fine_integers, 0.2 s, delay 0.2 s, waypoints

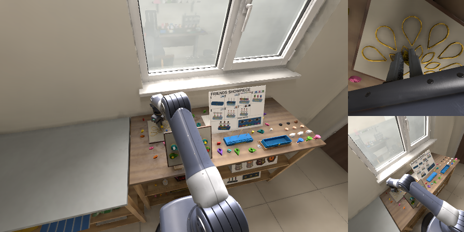R 670 124 50, 0 -1 -100, 72 -70 1, 13. Base. Camera 22 140 785, 69 -12 -71, -17 -98 0
66998,12360,5026,28875,12213,-22,1300,0,0,0

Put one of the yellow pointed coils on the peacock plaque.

67040,12761,4774,28901,12195,8,914,29,-29,8
